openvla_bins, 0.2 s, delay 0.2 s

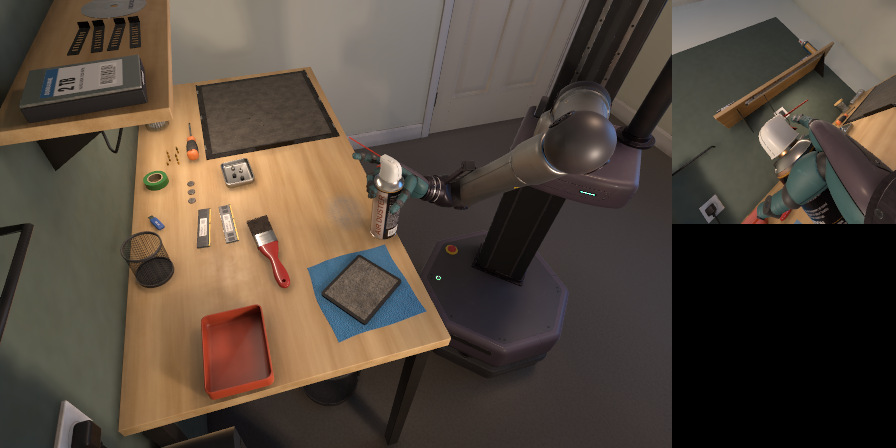R 85 -75 892, -72 44 -53, -62 -76 21, 89, tips 18 -13 122, 24 133 108, 4 49 114, -10 45 112, -25 50 108. Camera 1520, 0 -68 -73

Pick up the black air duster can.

130 131 108 127 130 128 202 127 130 129 128 128 128 128 128 128 128 128 128 129 127 128
